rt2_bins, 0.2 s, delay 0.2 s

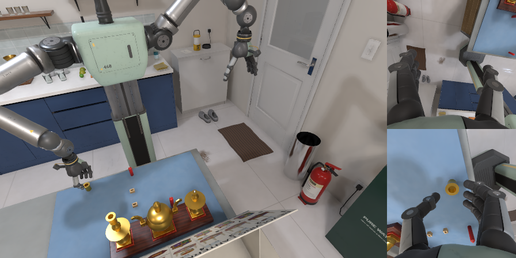R 325 -337 84, 0 0 -100, -94 35 0, 47, tips 0 -33 145, 23 32 147, 0 32 146, -23 31 147. L 455 471 517, 0 0 -100, 0 -100 0, 126, tips 0 76 145, 23 -74 147, 0 -74 147, -23 -74 147. Base. Camera 1143 -103 906, -70 34 -63, 45 89 -3

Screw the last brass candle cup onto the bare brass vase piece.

0 129 128 116 128 128 128 159 128 128 128 128 128 128 128 128 128 128 128 128 128 128 128 128 128 128 0 128 128 128 128 128 128 128 128 128 128 128 128 128 128 128
